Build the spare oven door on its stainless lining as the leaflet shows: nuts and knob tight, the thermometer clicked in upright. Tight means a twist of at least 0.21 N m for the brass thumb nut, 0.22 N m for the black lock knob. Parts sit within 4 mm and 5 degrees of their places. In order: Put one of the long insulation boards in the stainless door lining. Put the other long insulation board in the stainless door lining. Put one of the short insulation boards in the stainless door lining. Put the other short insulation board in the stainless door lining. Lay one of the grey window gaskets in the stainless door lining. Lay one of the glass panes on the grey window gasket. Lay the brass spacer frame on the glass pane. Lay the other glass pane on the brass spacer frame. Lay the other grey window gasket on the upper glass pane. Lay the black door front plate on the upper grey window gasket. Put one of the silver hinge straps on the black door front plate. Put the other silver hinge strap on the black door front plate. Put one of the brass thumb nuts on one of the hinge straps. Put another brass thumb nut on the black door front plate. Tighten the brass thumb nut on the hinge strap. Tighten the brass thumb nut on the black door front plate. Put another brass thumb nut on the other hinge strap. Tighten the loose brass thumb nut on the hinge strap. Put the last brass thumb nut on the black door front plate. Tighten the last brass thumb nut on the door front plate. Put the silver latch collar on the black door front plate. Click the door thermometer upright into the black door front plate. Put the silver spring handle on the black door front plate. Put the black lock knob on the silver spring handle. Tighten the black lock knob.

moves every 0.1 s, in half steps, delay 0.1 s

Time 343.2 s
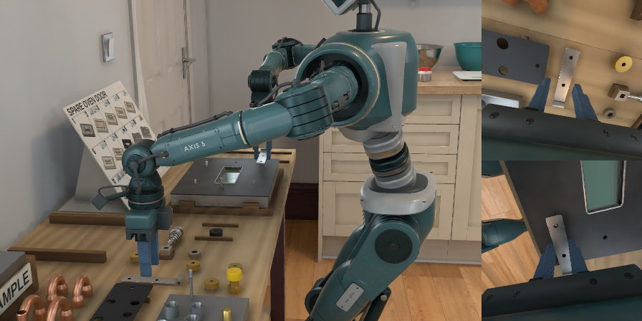C516 R512623681500600500401500514023e533557752 L455631523500600500512500599038e525554514

R500512500
R500510500
R500510500
hold
R500500500
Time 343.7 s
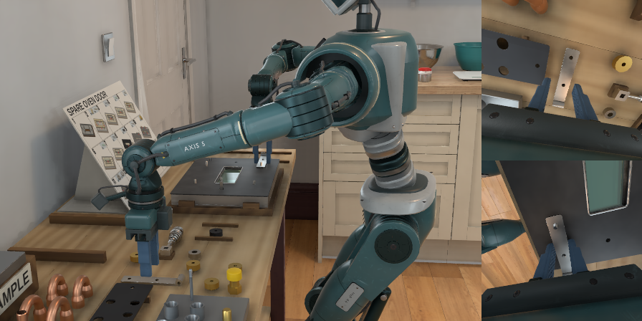C516 R512626681500600500401500514023e533559752 L455631523500600500512500599038e525554514

hold
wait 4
R500500500500500500515 L494516506
R500500500500500500509 L489532512
L491536512
L497528503500498500475
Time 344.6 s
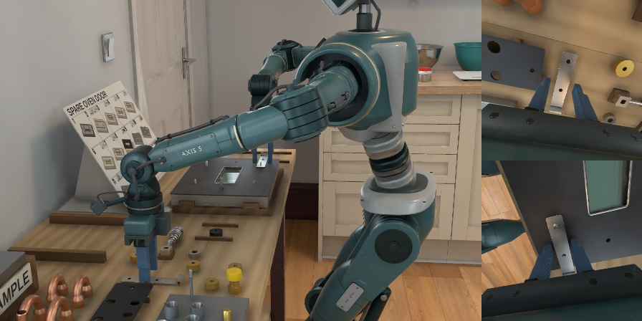C516 R512626681500600500401500514032e533559752 L454634524500600500513500599038e523555515

L500516500
L500506500500500500500
hold
hold
hold
L501496502
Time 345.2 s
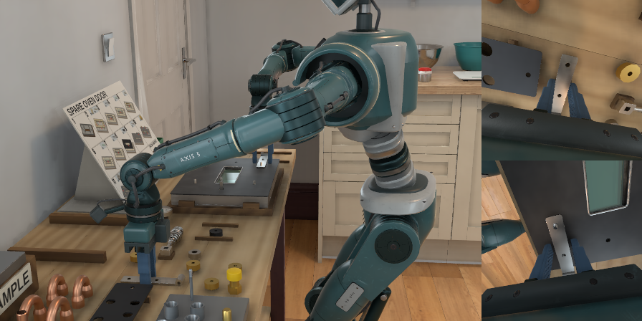C516 R512626681500600500401500514032e533559752 L453638524500600500512500599023e522556515

L502474506500498500500
R500498500 L501450515500496500500
R500482500 L506440547500488500500
R499466504 L512446581500478500500
R499460526 L515466607500470500500
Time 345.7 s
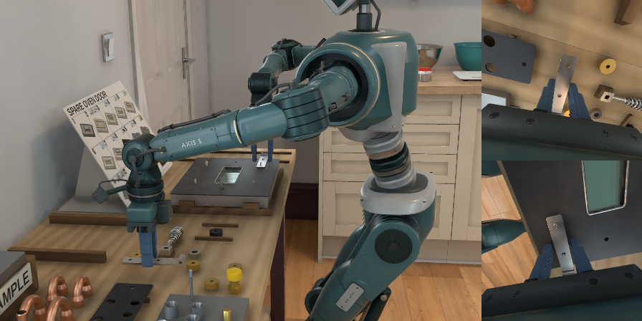C516 R512625681500600500401500514032e533558752 L454630529500600500508500600023e524554515

R497464552 L515482620500466500500
R495470582 L517490626501464497500
R494474604500500500538 L517492626502464499500
R494478615 L517492626500464500500
R495480618 L517492626500464500500
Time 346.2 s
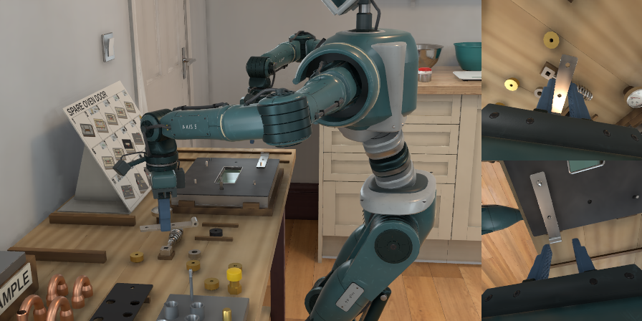C516 R511616696500600500401500514037e547554762 L457625560500600500478500598023e517557517

R493482619 L514490624500464500500
R493480617e584490528 L517490626502464499500e427526551
R493480617 L517492626502466499500
R493480617 L516492624500466500500
R494484615 L517492626500464500500
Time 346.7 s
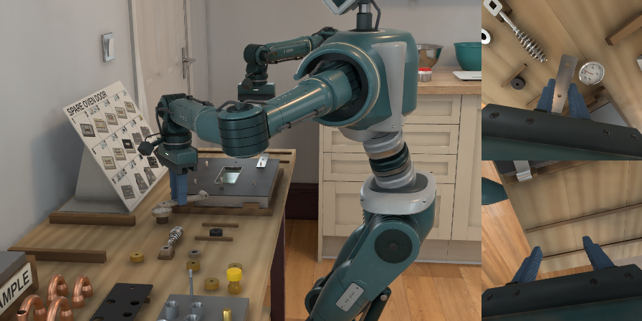C516 R509610730500600499401500514070e570552771 L462623596500600499446500584023e500565529

R493488606 L515490626502464499500
R495500582 L514492624502464499500
R497512552 L514492624502464499500
R498512524 L517492626500464500500e448514610
L517492626501464502500e456506615
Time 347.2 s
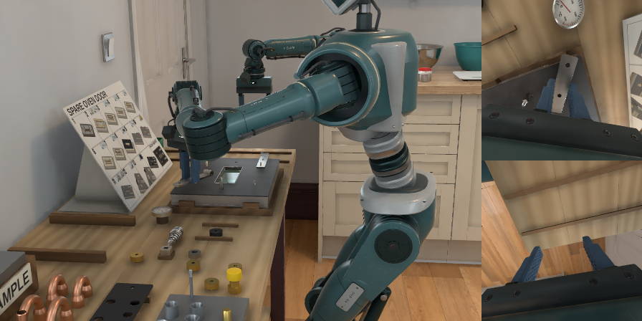C516 R508610752500600500401500514070e580553773 L466621629501600500422501563023e481573553

R500500500 L517490626501466502500
L516490624502466499500
L517492626502464499500
L515492626503464501500
L516492624503466501500
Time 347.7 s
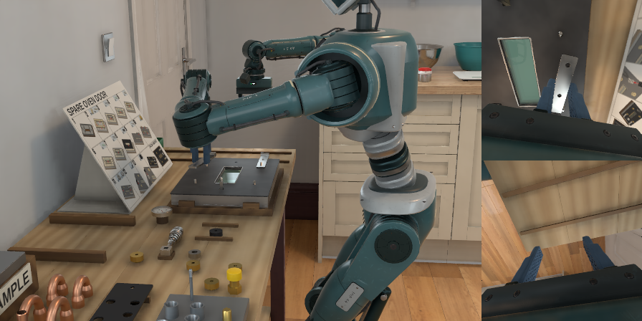C516 R508610752500600500401500514070e580554773 L470619662501600499406501535023e474575585

L515494615502468499500e513488614
L511502592503474501500e517494590
L505508562503482501500e519514561
L502514529e515524531
L499514509
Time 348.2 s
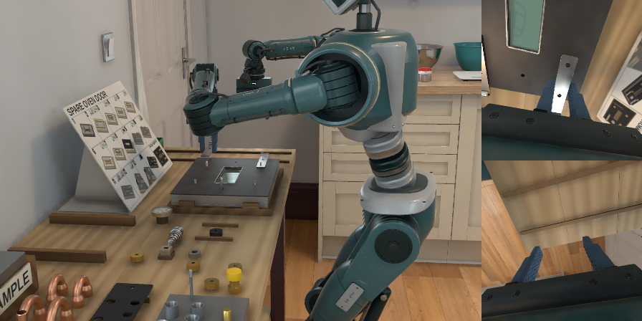C516 R508610752500600500401500514070e580554773 L473619686501600500401501513023e477575611

hold
L499502498500500500500
hold
L500500500
hold
L498502501
L497504503
L499506503
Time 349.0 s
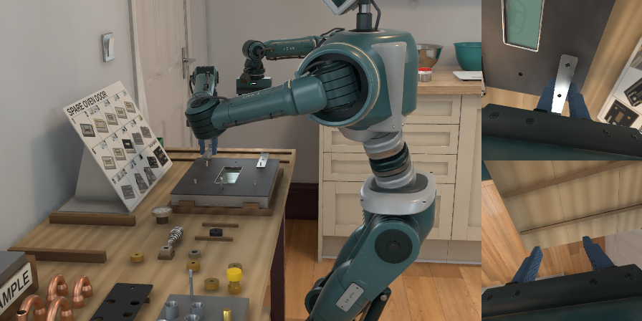C516 R508610752500600500401500514070e580554773 L473621686500600500401500513023e478577612

L500508500
L500510500
L500512500
L500512500
L500514500
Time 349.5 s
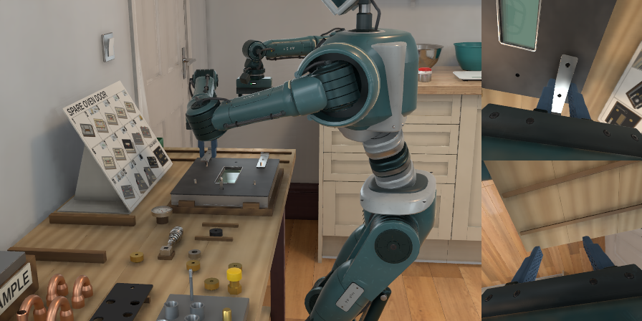C516 R508610752500600500401500514070e580554773 L472623686500600500401500513023e478578613

L500516500
L500514500
L500500500500500500500
hold
hold
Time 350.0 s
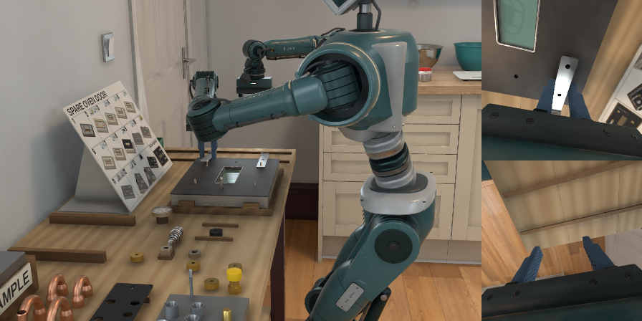C516 R508610752500600500401500514070e580554773 L472624686500600500401500513023e479579613

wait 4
L500502500
L500504500
hold
L500506500
hold
hold
hold
L503506501
L502506499
L501506497
L499506498
hold
L497506497
L497506499
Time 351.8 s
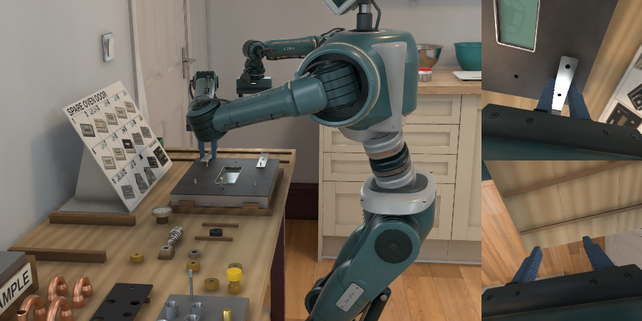C516 R508610752500600500401500514070e580554773 L472624686500600500401500513023e479579613

L496506501
hold
L498506501
L500506500
L503504501500498500500
L503506501
L504506499
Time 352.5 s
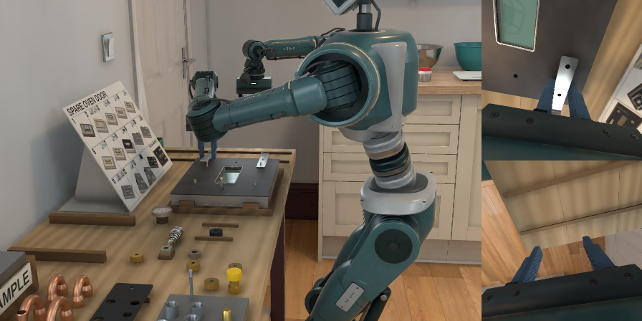C516 R508610752500600500401500514070e580554773 L472624686500600500401500513023e479579613

L505506496
hold
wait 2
L499506498
hold
hold
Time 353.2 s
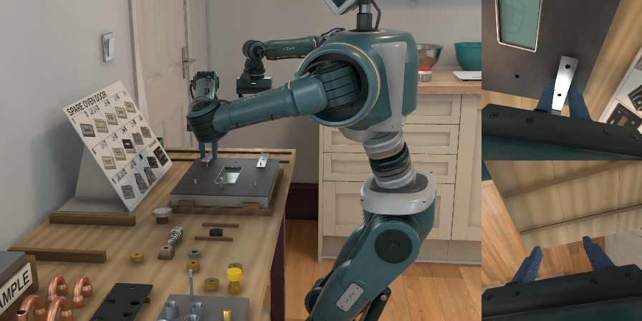C516 R508610752500600500401500514070e580554773 L473625686500600500401500512023e479579612

hold
L499506496
L498504494
L495506493
hold
L496502501
L498502501
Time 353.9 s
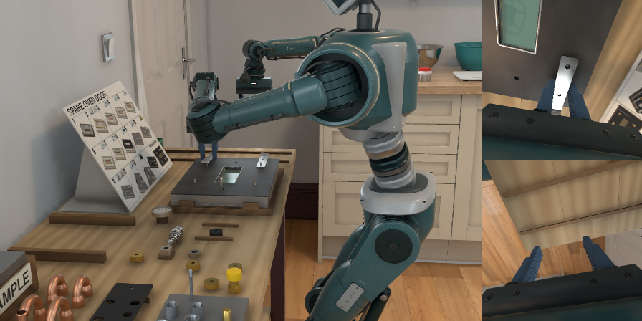C516 R508610752500600500401500514070e580554773 L473625686501600500401501512023e479580612

L498504501
L498504501500498500500
L498506501
L500508500
L500508500500500500500
hold
L500504500501500497500
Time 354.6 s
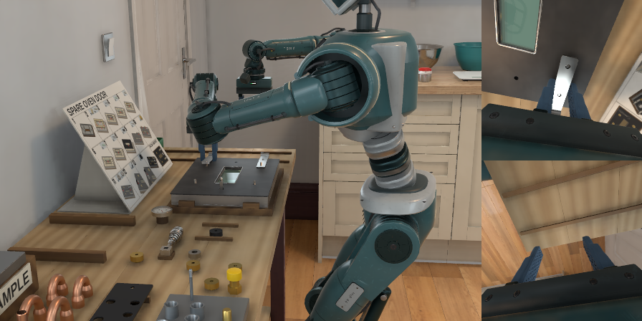C516 R508610752500600500401500514070e580554773 L473626686501600500401501512023e479580612

hold
L501504502
L501506502500500500500
hold
L500500500
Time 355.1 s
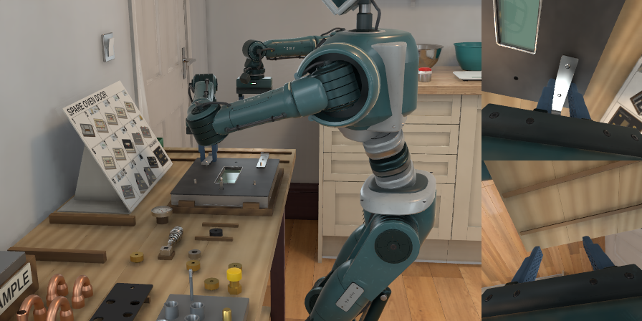C516 R508610752500600500401500514070e580554773 L473626686502600502401502512023e479580611

L500498500
hold
hold
hold
L500500500500500500514
L500500500500500500509
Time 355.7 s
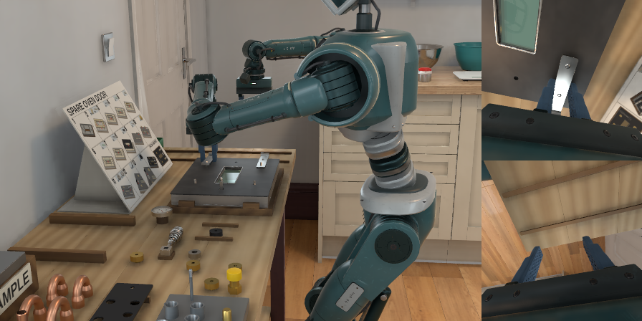C516 R508610752500600500401500514070e580554773 L473626686502600501401502512023e479581611

hold
hold
hold
hold
L500482500
L499466496
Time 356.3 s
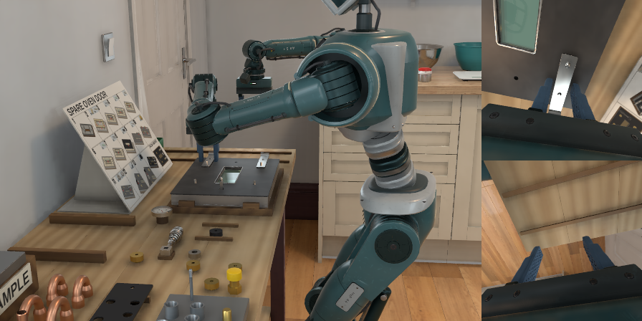C516 R508610752500600500401500514070e580554773 L473626686502600501401502512032e479580611

L495462474501502502500
L491472444500506500500
L485488410500508500500
L481500388500510500508e485506391
L479504376498512501500
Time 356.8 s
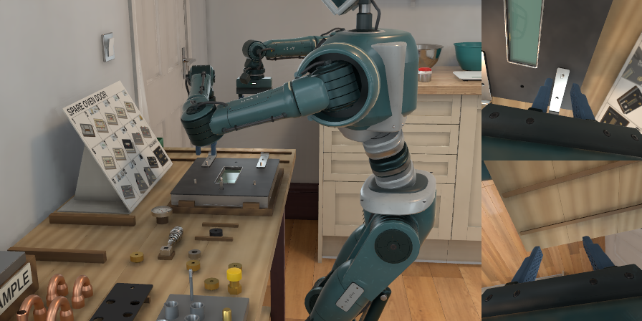C516 R508610752500600500401500514070e580554773 L471619675502600502401502515032e476579601

L480506371497512499500
L480508371499512498500
L480508371499512498500
L484506372499514498500e529484379
L489506372498512501500
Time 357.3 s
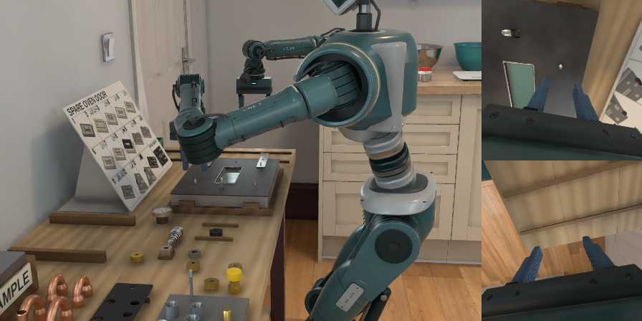C516 R508610752500600500401500514070e580554773 L466620642502600501403501525040e477580569

L495506372498512501500
L504508373499512498500
L515508374499512498500
L523508373498512501500
L531506377500512500500
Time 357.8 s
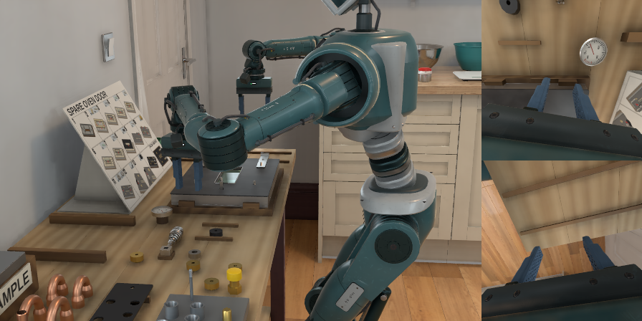C516 R508610752500600500401500514070e580554773 L466622609502600501407502536040e492574539

L538506378499512498500
L545506380499512498500
L549506381500512500500
L550506383500512500500
L550506383499512498500e613414471
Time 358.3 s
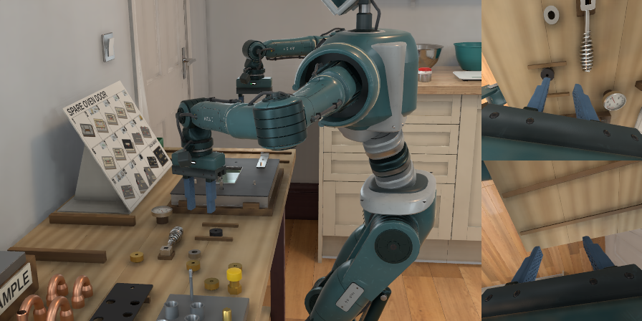C516 R508610752500600500401500514070e580554773 L476623577502600501412501547040e519556516

L550506383499512498500e611426484
L548506383500512500500e605432497
L548508383500512500500e593438505
L546512390500512500500e576452511
L534518416498508501500
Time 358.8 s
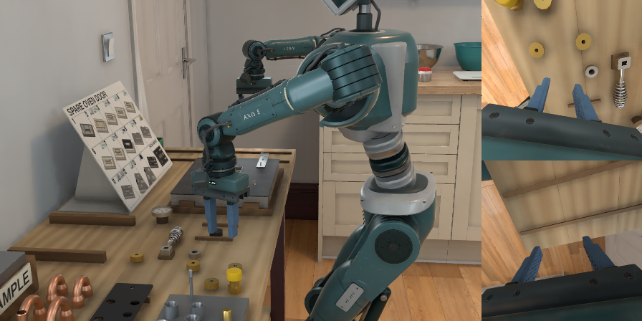C516 R508610752500600500401500514070e580554773 L488624549502600501417501555040e547537513

L522524448497506499500
L508518476
hold
L500500500
hold
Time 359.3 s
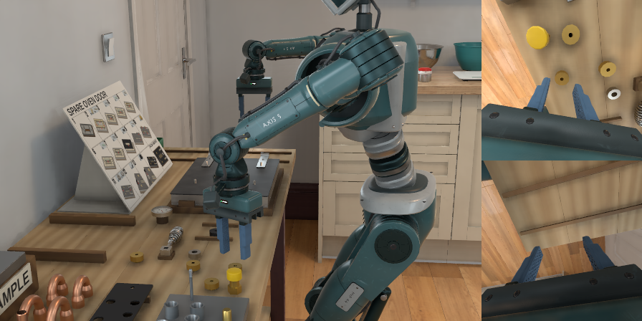C516 R508610752500600500401500514070e580554773 L495629533502600500420502560040e553533514

L500502500
L499516498
L499532496
L499542496
L499540498501500502476
L500526500
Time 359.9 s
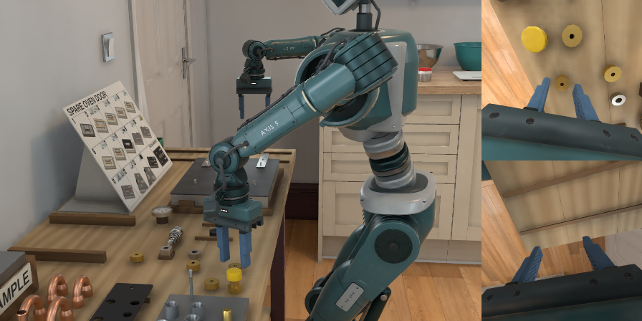C516 R508610752500600500401500514070e580554773 L495633533502600500420502560040e550534514

hold
L500500500
hold
hold
L501494502
L500474506
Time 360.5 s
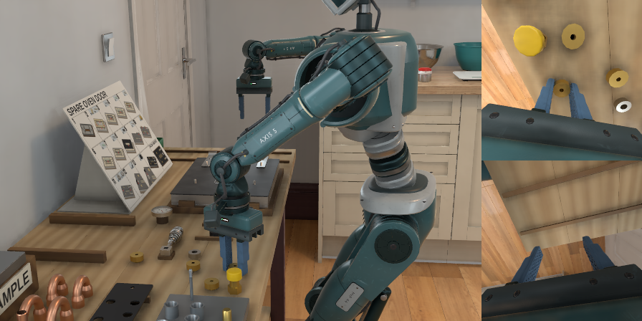C516 R508610752500600500401500514070e580554773 L495637532502600500420501560027e548535513

L498452520
L497446556500504500500
L497454594499506498500e488512496
L495470618499508498500e459530491
L494484625500510500500e433544492
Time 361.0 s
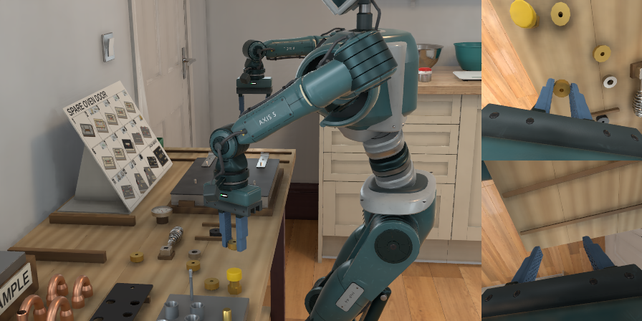C516 R508610752500600500401500514070e580554773 L494627544502600500421502561027e550534514

L494490627500510500500e413558495
L497490628500508500500
L495488629501508502500
L497488628502508499500
L501488627502508499500
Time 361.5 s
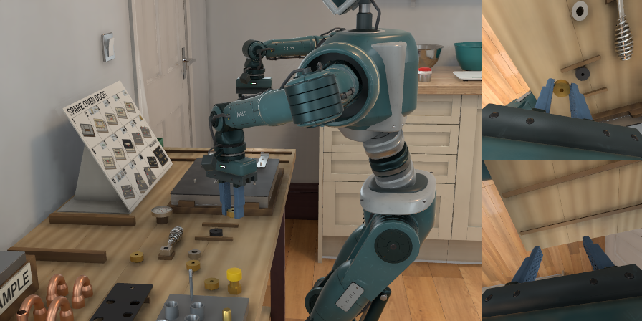C516 R508610752500600500401500514070e580554773 L492624577502600499426502568027e526551514

L506490630500508500500
L512490629501510502500e374590604
L516488628501510502500e385574624
L522488628500508500500e398560638
L526488629502508499500e414544647
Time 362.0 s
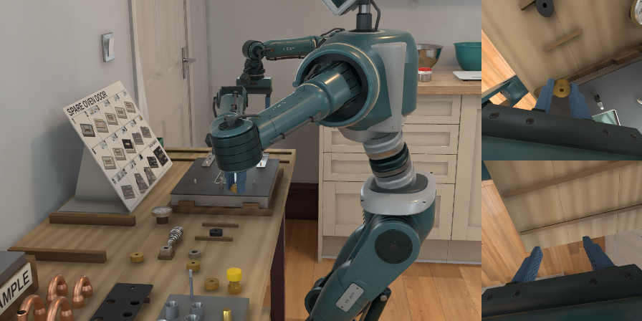C516 R508610752500600500401500514070e580554773 L494621611502600499432502573027e493575537

L532490627502510499500e427512647
L536490625502510499500e438478649
L536490625500508500500e455478648
L536490625502508499500e475486645
L535490623502510499500e487474638
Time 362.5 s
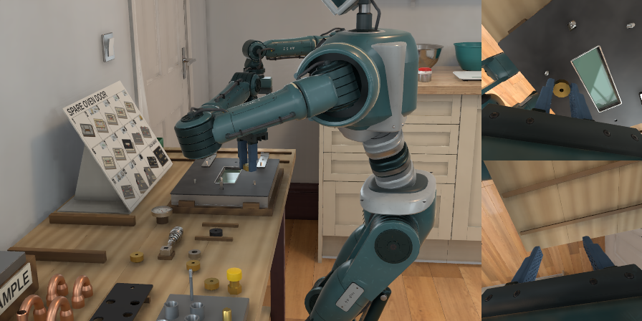C516 R508610752500600500401500514070e580554773 L501619641502600499437502578027e475577576

L533492618502508499500e498470626
L526500592502506499500e506482594
L519510561502504499500e511502560
L509514531
L504514511
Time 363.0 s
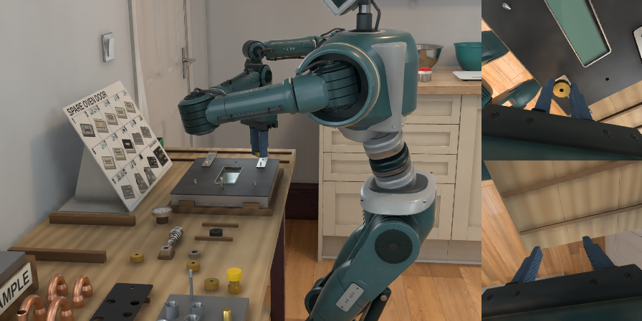C516 R508610752500600500401500514070e580554773 L509618670502600499442502582027e475573605

hold
hold
hold
L500504500
L502508499
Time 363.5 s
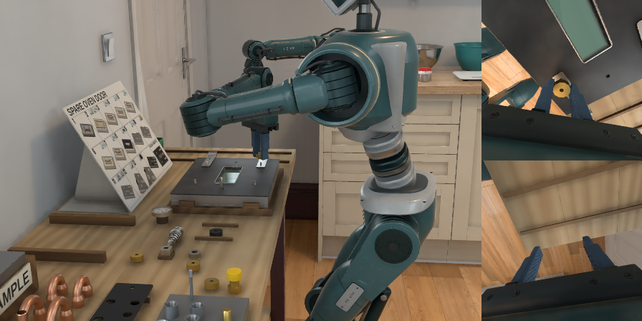C516 R508610752500600500401500514070e580554773 L510620671502600500443501582027e475574606

L502510499
L502510499
L500512500
L497512499
L500500500
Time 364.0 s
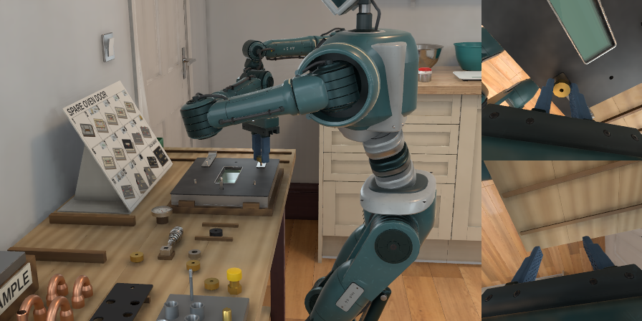C516 R508610752500600500401500514070e580554773 L510622671502600499443501582027e476575606

hold
hold
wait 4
L497500499
hold
L497502499
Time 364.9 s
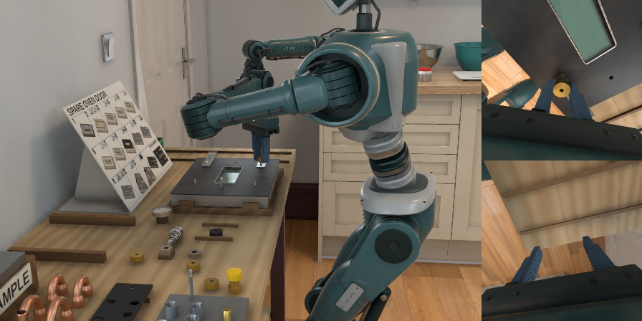C516 R508610752500600500401500514070e580554773 L510622671502600499443502582027e476575605

L499506498
L499510498
hold
hold
L500500500500500500515
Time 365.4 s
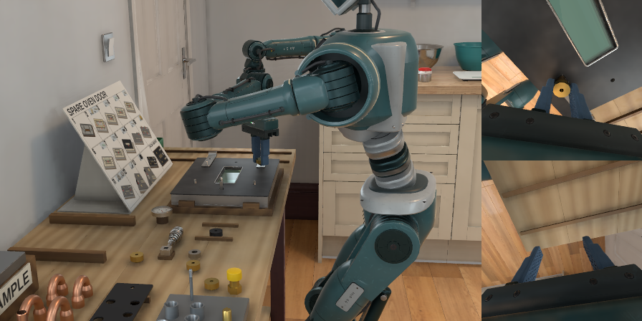C516 R508610752500600500401500514070e580554773 L510624671502600499443502582027e476576605

L500500500500500500508
hold
hold
R500500500500500500470
R501500485500486500500 L500490500501500502500
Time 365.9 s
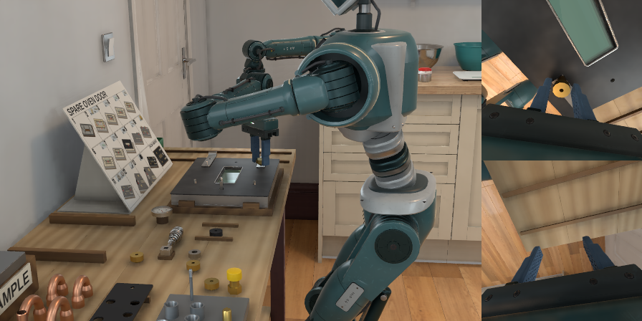C516 R508610752500600500401500514070e580554773 L510624671502600500443501582035e476576605

R501500461500462500500 L498472501501500504500
R503502431500432500500 L492452490
R503502408500408500500 L486440473501498502500e485458476
R504502392502394499500 L470452445500494500500e478444438
R504500386502390499500e440492487 L455478414500492500506e484464400
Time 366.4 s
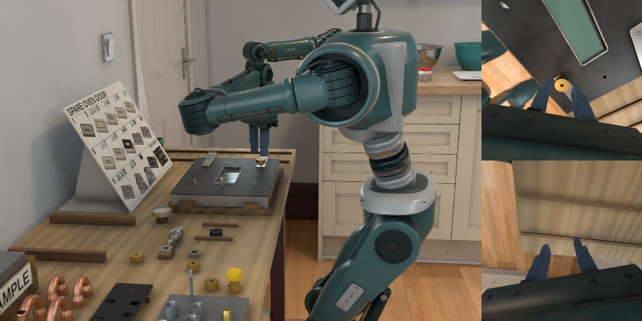C516 R508610742500600500402500480040e576554773 L509617670500600500443500582035e474571603

R502500387499390498500e431492480 L444500395500492500500e495492372
R503502389499392498500e426494477 L442510389500492500500e508498366
R505504388499392498500e420498471 L440514390497492499500
R505502388500390500500e415498462 L440514390497490499500
R505502388500390500500e412500455 L440514390500490500500
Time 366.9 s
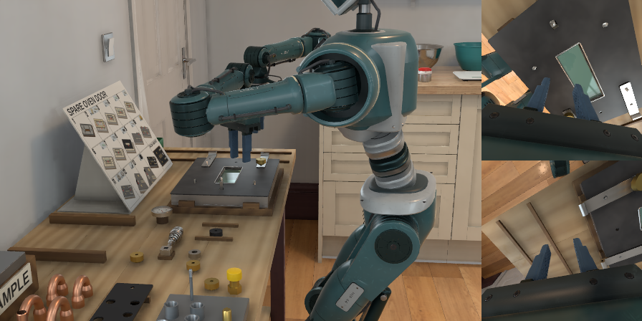C516 R509610709500600500473500404040e557552767 L495614643500600501436499577041e474566571

R503502389500390500500e410496445 L442514389500492500500
R503502389499390498500e408500433 L442514389498492501500
R504504390499392498500e414500426 L440514390498490501500
R504510409500410500500e432506433 L439512392500490500500e572484411
R503520437500436500500 L440514392500490500500
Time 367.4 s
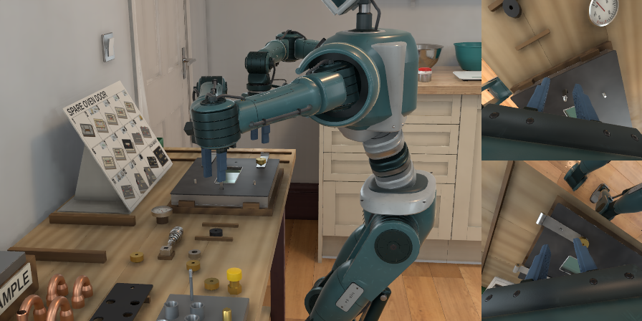C516 R510611680500600500566500425040e533552752 L479617614500600500430500572041e489564539

R500518464498464501500 L440512390500492500500
L440516390498492501500
R501504497 L440514390498490501500
R500500500 L440512392500490500500
R500500500 L440512392500490500500
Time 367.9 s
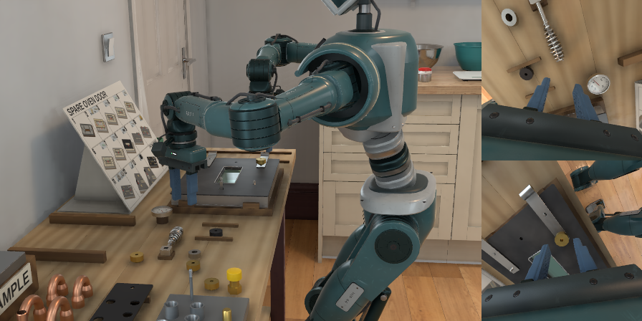C516 R511614671500600500586500449040e527554745 L463621585500600500425500566041e506561523

L440514392500492500500
L440516392500492500500
L441516394498492501500
L450520414499492503500
L467528444
